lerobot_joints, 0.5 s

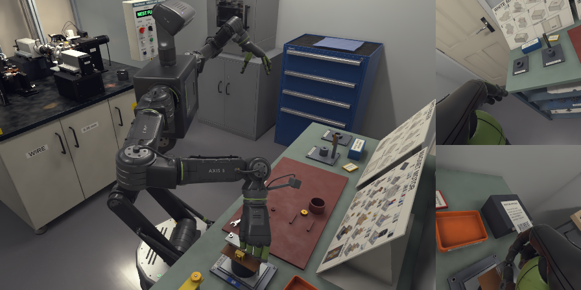R joints 93 84 -102 105 52 -92 106, 397 -551 109, 0 0 -100, 12 -99 0, 0, tips 17 35 106, 19 56 108, 6 43 65, -10 41 58, -21 40 53. L joints 73 82 -31 137 90 -99 52, 333 302 306, 0 0 -100, -100 0 0, 96, tips 15 12 123, 21 -106 124, 4 -106 125, -13 -107 122, -28 -104 102. Torso joints 441. Base. Camera 376 -1083 775, -13 84 -53, 99 15 -1
{"right_j1.pos": 93.5, "right_j2.pos": 84.3, "right_j3.pos": -102.1, "right_j4.pos": 105.1, "right_j5.pos": 52.2, "right_j6.pos": -91.8, "right_j7.pos": 106.4, "right_grip.pos": 0, "right_thumb_x.pos": 16.6, "right_thumb_y.pos": 35.2, "right_thumb_z.pos": 105.6, "right_index_x.pos": 19.4, "right_index_y.pos": 55.8, "right_index_z.pos": 107.8, "right_middle_x.pos": 6.2, "right_middle_y.pos": 43.4, "right_middle_z.pos": 65.0, "right_ring_x.pos": -9.6, "right_ring_y.pos": 40.7, "right_ring_z.pos": 58.1, "right_little_x.pos": -21.3, "right_little_y.pos": 40.4, "right_little_z.pos": 52.8, "left_j1.pos": 73.1, "left_j2.pos": 81.8, "left_j3.pos": -30.8, "left_j4.pos": 137.1, "left_j5.pos": 89.5, "left_j6.pos": -98.7, "left_j7.pos": 51.6, "left_grip.pos": 100, "left_thumb_x.pos": 15.0, "left_thumb_y.pos": 12.0, "left_thumb_z.pos": 123.1, "left_index_x.pos": 21.1, "left_index_y.pos": -105.7, "left_index_z.pos": 124.2, "left_middle_x.pos": 4.0, "left_middle_y.pos": -106.2, "left_middle_z.pos": 125.3, "left_ring_x.pos": -12.6, "left_ring_y.pos": -106.9, "left_ring_z.pos": 121.5, "left_little_x.pos": -28.2, "left_little_y.pos": -104.4, "left_little_z.pos": 102.2, "t1.pos": 440.6, "forward.pos": 0.0, "left.pos": 0.0, "turn_left.pos": 0.0}

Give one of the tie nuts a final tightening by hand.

{"right_j1.pos": 94.0, "right_j2.pos": 78.0, "right_j3.pos": -103.4, "right_j4.pos": 98.3, "right_j5.pos": 58.3, "right_j6.pos": -100.9, "right_j7.pos": 122.3, "right_grip.pos": 1, "right_thumb_x.pos": 20.9, "right_thumb_y.pos": 52.2, "right_thumb_z.pos": 95.6, "right_index_x.pos": 22.9, "right_index_y.pos": 39.4, "right_index_z.pos": 95.7, "right_middle_x.pos": 6.2, "right_middle_y.pos": 45.0, "right_middle_z.pos": 62.5, "right_ring_x.pos": -10.6, "right_ring_y.pos": 42.0, "right_ring_z.pos": 56.4, "right_little_x.pos": -21.4, "right_little_y.pos": 41.7, "right_little_z.pos": 51.2, "left_j1.pos": 69.8, "left_j2.pos": 81.7, "left_j3.pos": -27.9, "left_j4.pos": 137.4, "left_j5.pos": 89.1, "left_j6.pos": -98.7, "left_j7.pos": 51.6, "left_grip.pos": 100, "left_thumb_x.pos": 15.0, "left_thumb_y.pos": 12.0, "left_thumb_z.pos": 123.1, "left_index_x.pos": 21.1, "left_index_y.pos": -105.6, "left_index_z.pos": 124.2, "left_middle_x.pos": 4.0, "left_middle_y.pos": -106.2, "left_middle_z.pos": 125.3, "left_ring_x.pos": -12.6, "left_ring_y.pos": -106.9, "left_ring_z.pos": 121.5, "left_little_x.pos": -28.2, "left_little_y.pos": -104.3, "left_little_z.pos": 102.2, "t1.pos": 443.5, "forward.pos": 0.1, "left.pos": 0.1, "turn_left.pos": 0.0}
